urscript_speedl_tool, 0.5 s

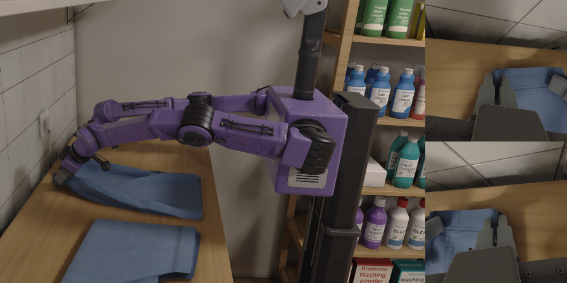R -437 574 1298, -51 77 -39, -28 28 92, 8. L -427 574 1175, -57 77 30, 13 -28 95, 10. Base. Camera 1492, 3 34 94, 100 -8 0

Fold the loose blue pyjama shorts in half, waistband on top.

speedl(in_tool([0.023, -0.021, -0.056, 0.18, 0.09, -0.07]), a=5) # right
rq_move(240) # right
speedl(in_tool([0.024, 0.020, -0.055, -0.18, 0.07, 0.07]), a=5) # left
rq_move(233) # left
set_base([0.000, 0.000, 0.000])
